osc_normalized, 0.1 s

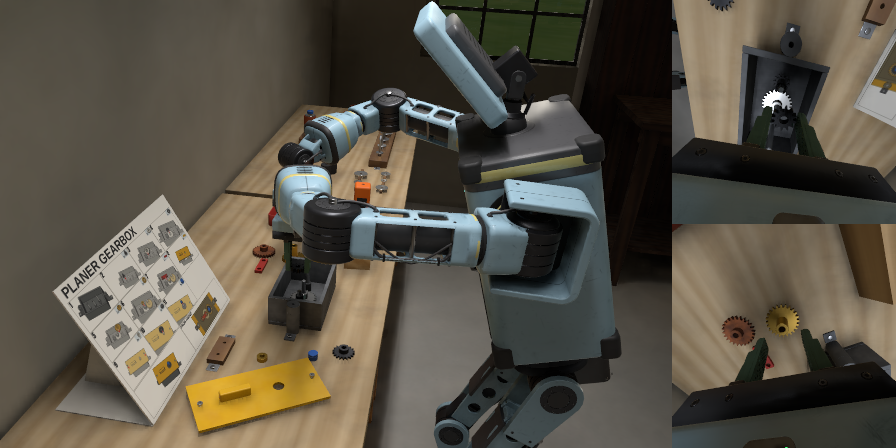R 543 -209 88, 0 0 -100, -98 20 0, 47. L 482 24 122, 0 1 -100, 100 -2 0, 33. Base. Camera 231 1200 815, 13 -89 -44, -99 -16 4

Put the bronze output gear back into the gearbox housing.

[-0.003, -0.001, -0.010, 0.000, 0.000, 0.000, 0.14, -0.016, -0.030, -0.038, 0.000, 0.000, 0.000, 1.00, 0.000, 0.000, 0.000]
